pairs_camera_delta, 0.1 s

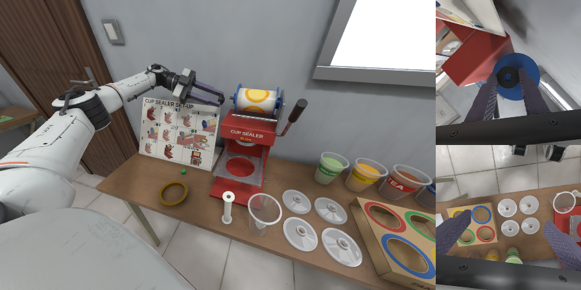R 333 13 124, 0 80 60, -83 -34 45, 128. L 3 -185 580, 94 33 6, 30 -92 26, 36. Base. Head 34 37. Camera 521, 0 -80 -60

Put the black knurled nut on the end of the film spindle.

R: position x=+0 y=+0 z=+0 | L: position x=+14 y=-8 z=-5 rotation rx=-1.5 ry=+1.7 rz=-3.1 grip=-8
